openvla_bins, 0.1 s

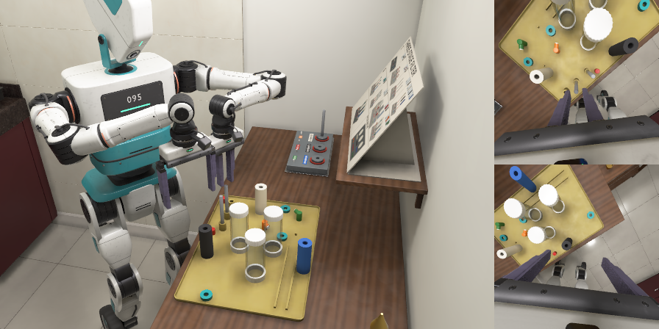R -157 82 1260, 1 85 53, -82 31 -48, 128. L -70 49 1482, 1 85 53, -75 36 -56, 30. Base. Camera 985, -1 -85 -53

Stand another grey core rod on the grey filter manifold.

128 128 128 128 128 128 255 128 135 132 128 128 128 59 128 128 128
